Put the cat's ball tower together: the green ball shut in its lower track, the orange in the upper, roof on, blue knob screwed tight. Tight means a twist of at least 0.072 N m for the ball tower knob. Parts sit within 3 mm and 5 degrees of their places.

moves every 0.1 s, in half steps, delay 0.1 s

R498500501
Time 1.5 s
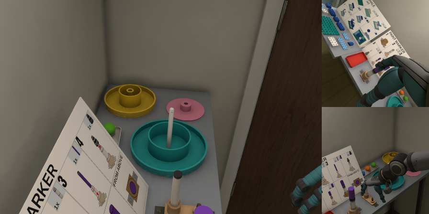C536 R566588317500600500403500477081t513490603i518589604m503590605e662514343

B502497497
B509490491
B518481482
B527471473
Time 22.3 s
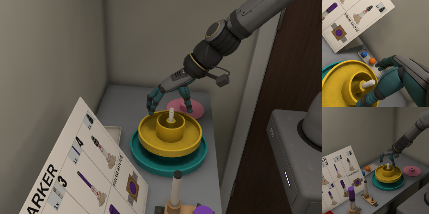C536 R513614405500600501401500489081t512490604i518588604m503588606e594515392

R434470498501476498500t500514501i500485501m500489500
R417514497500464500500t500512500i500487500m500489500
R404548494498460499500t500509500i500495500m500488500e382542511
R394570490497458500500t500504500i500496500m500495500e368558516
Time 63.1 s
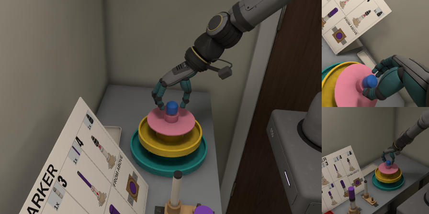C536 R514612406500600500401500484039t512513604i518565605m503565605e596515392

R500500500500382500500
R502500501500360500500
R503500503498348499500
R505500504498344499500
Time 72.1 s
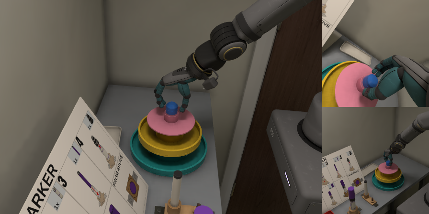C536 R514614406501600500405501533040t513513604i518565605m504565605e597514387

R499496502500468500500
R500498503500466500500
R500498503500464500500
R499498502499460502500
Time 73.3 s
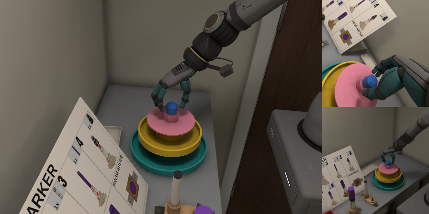C536 R514613406500600500405500468040t513513604i518565605m504565605e594515393

R502500501498352499500
R503500503498346499500
R505500504498344499500
R505502504498344499500
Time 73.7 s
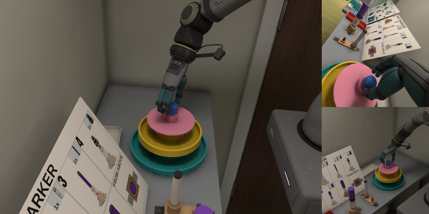C536 R514613406499600501463501407040t513513604i518565605m504565605e578522400

R505502504498348499500
R503500503500360497500
R502500504500376497500
R500500503500398497500
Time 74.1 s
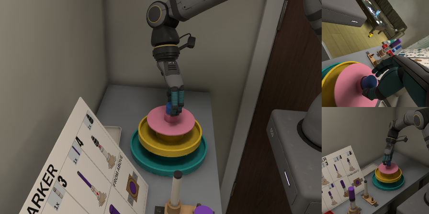C536 R515613406499600500538500407040t513513604i518565605m504565605e566530402

R500500503500420500500t500504500i500496500m500497500
R500500500500442500500t500509500i500491500m500491500
R500498500500462500500t500504500i500497500m500499500
R500500500501478498500t501514497i500492498m500496499
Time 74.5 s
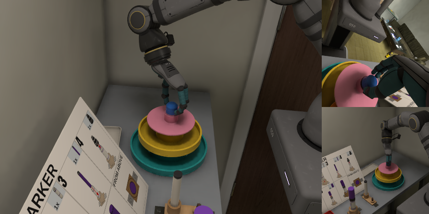C536 R515613406500600500569500427029t513518605i518559606m504560605e562534402

Rt500499500i500496500m500497500
Rm500495500
Ri500502500m500496500
R500498500t500509498i500497499m500499499
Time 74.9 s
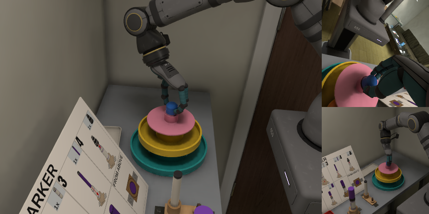C536 R515613406500600500572500431028t513517605i518556606m504557605e562534401

Rt501521495i500489496m500496498
Rt501523493i500487496m500496498
Rt501518495i499490497
R501500498500504500500t501520494i499488496
R501500498500524500500t501522493i499486496m500495498
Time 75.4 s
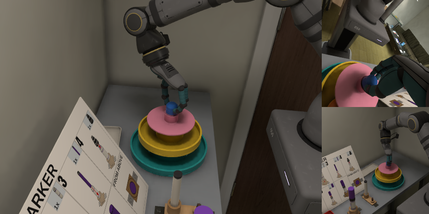C536 R515613406500600500572500431023t514520604i518555605m503556604e562534401

R501502498499550502500t502525492i499485495m500494498
R501502498499586502500t502526491i499484495m500493498
R500504497499616502500t502525491i499485495m500494498e544462503
R498504499500636500500t502524492i500486495m501495498
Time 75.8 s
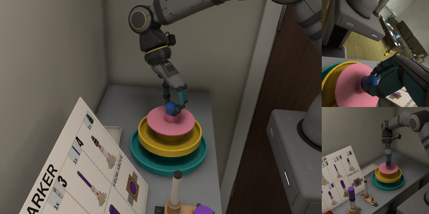C536 R515613406500600500551501414022t513520604i517555605m503555604e566531403

R498506499498646499500t502522493i500487496m501496499
R498506499498648499500t502520494i499489496
R497506500498650499500t502519495i499490497m500497499
R497506500500650500500t502518495
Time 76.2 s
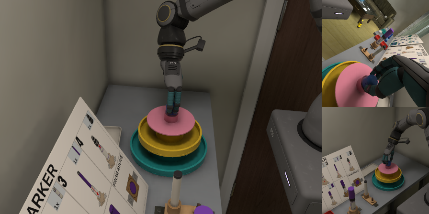C536 R515613406500600500489500401023t513520604i518555605m504556604e573525401

R497506500500652500500t502517495i499491497m500497499
R499506502499652502500
R499506502499644502500
R500504503499618502500t502521494i499489497m500497499
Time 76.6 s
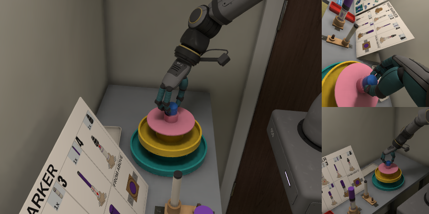C536 R514614406500600501422500438023t513519604i518555604m504555604e587518397

R500504503500588500500t502523493i500487496m500496499
R500504503500564500500t502524492i500486495m500495498
R500506503500554500500t502525492i500483495m500493498
R500506503500550500500i499484495
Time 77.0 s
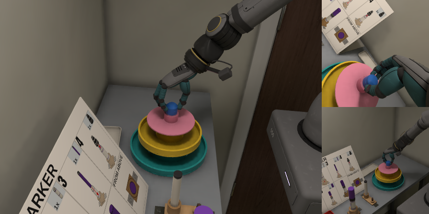C536 R514614406500600500400500491022t513521604i518555605m503556604e596515392

R500506503501548498500t503523493
R500506503501544498500t503521493i498485495m501493498
R499506502500540500500t502519494i498486495e496500476
R499506502500536500500t502518495i498487496m501494498
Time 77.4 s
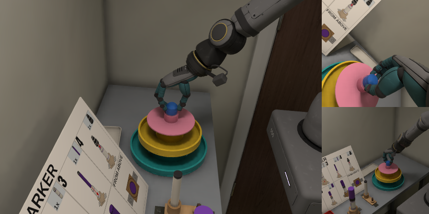C536 R514614406500600500401500516022t514521604i519556605m503556604e596513391

R499506502500536500500t501517495
R500504500500536500500t500519495i499488497m500495499e496508448
R499504502501538498500
R500504503503538500500t501521494i500487496
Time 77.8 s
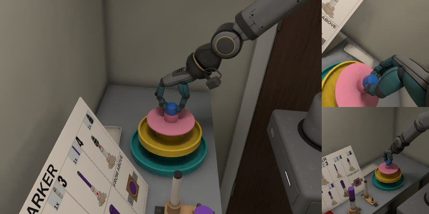C536 R514614406500600499405500530023t514521604i518556605m504556604e596515386

R500504503503536500500
R500504503503536500500
R500504503500558500500
R500504503500590500500t502519494e474554368
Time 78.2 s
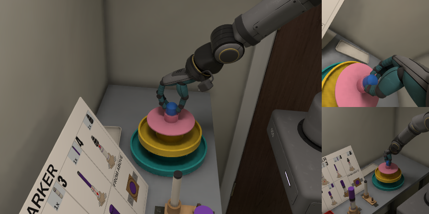C536 R514614406500600500412500548022t513521604i519555605m503556605e594516377

R499504504500620500500
R500504503503638500500
R500506503503646500500
R502506501503650500500
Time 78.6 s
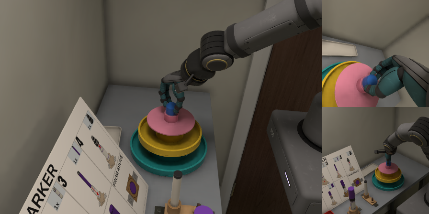C536 R514614406500600499456501590023t513520604i519555605m503556605e587529352

R502506501500642500500
R503506503500632500500
R502506501500614500500
R502506501500598497500t503520495i498489497
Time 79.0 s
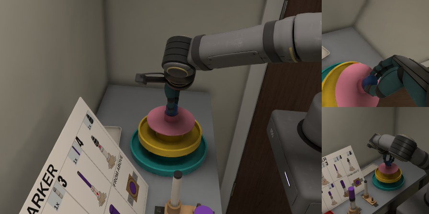C536 R514614407499600500528501596023t513520604i519555605m503556605e574543347

R502506501500578497500
R503504500500560497500t505518495i498490497
R503504500498540499500t503508498i500495499m500497499
R503502500498524499500t502500500i501500500m500499500
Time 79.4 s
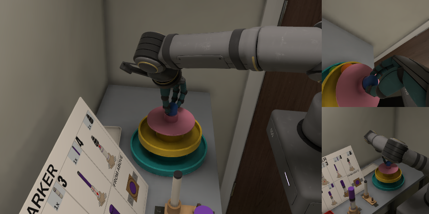C536 R514614407500600500563500577023t509521604i518555605m503557605e567548350

R503500500t502499500i501501500m500501500
R503496500t503498500i500502500m500502500
Rt502498500i500502500m500503500
Rt501496500i500504500m500504500
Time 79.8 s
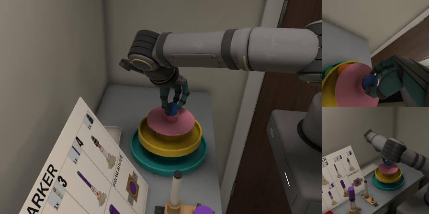C536 R515614407500600500569500573026t510518604i519557605m503558605e566548350

Rt501495500i499508500m500506500
R499498502t501496500i499507500m500505500
Ri499504500
Rt501499500i499501500m500502500
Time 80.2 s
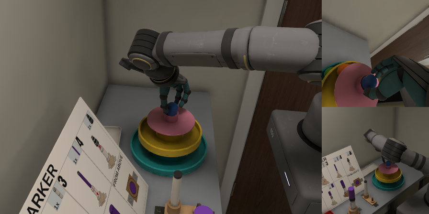C536 R515613407500600500569500572038t511514604i519564605m503564605e566548350

Rt501502500i499499500m500499500
Rt501506500i499493500m500494500
R500498503t501510500i500490500m500490500
Rt501506500i500497500m500498500
R500500503t501516497i500491498m500496499
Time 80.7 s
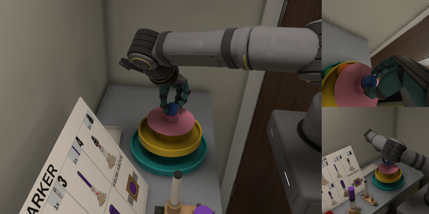C536 R514613407500600500569500572027t513519604i518558605m503558605e566548350

Rt502525492i499486495m500494497
R500502503t503529489i499482494m500492497
R500504503500506500500t503529488i499481493m500491497
R503504503500516500500t503528489
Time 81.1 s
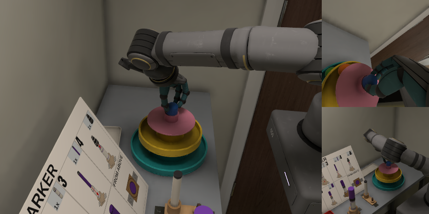C536 R514614407500600500569500572022t513522604i517557605m503557604e566548350

R503506503500526500500t503527490i500482494
R503506503500536500500t503525491i500483495m501492498
R502506501500542500500t504523491i499485495m501493498
R502506501500544500500t504520493i498488496m501494498
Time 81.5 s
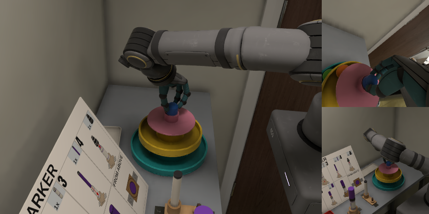C536 R514614407499600500580500561022t510522604i519556605m503557605e563550353

R502506501500536500500t503509498i499495499m500497499
R503504500t502500500i501500500m499500500
R501502498t503499500i501502500m499501500
R501498498t503499500i500503500m499501500
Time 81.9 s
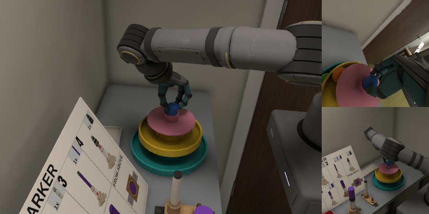C536 R515614407499600500588500548025t509520604i519557605m503558605e560551355

Rt502499500i500503500m500502500
Rt502497500i500504500m500504500
Rt502492500i499507500m500506500
R500498503t502494500i499505500
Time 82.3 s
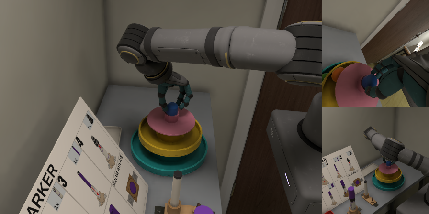C536 R515614407499600500588500547032t511517604i519562605m503562605e560551355

Rm501503500
Rt501499500
Rt500500501
hold
R500494500t500496500i500505500m500505500
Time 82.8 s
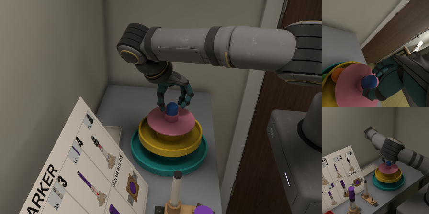C536 R515613407499600500588500547039t512513604i518565605m504565605e560551355

R500476500t500495500i500506500m500506500
R500454500500498500500t500497500i500504501m500504501
R499430502500488500500t500493500i500507500m500507500
R502414501498476499500t500489500i499511500m500511500
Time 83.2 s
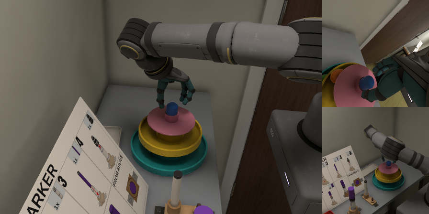C536 R515608407499600500587500549050t512508605i518571605m504570605e561549355

R509410502498466499500
R520418501500460500500
R536430501500458500500i500502500
R551444498501456498500
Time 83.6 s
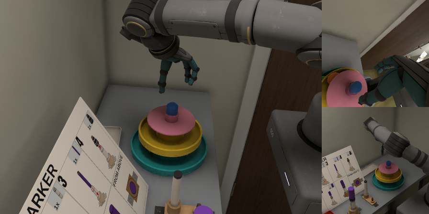C536 R516597407499600500578501562069t512499604i517580605m504580605e566543354

R567456498501458498500
R572468497501460498500
R567478498501468498500e589462483
R551486498500474497500e570474488
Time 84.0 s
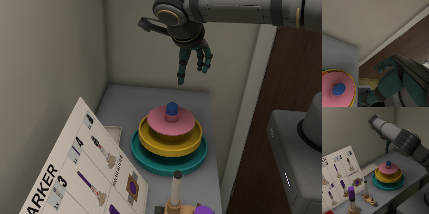C536 R527589406499600500561500579070t512498604i518581605m504580605e584532350

R531494500
hold
hold
R502500501500500500500
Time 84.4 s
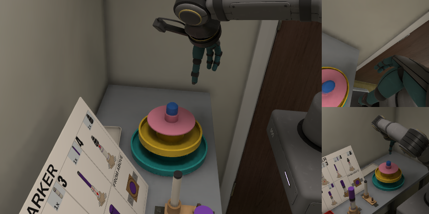C536 R531589405500600500556500583070t512498604i518581605m504580605e589531349

hold
hold
hold
hold
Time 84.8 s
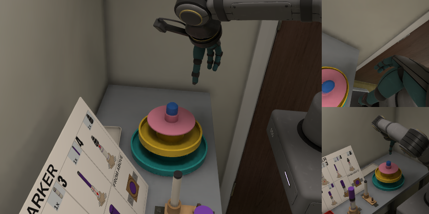C536 R531589405500600500556500583070t512498604i518581605m504580605e589531349

hold
hold
hold
hold
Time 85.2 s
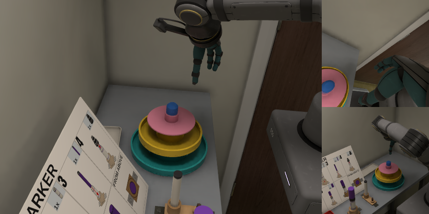C536 R531589405500600500556500583070t512498604i518581605m504580605e589531349

done
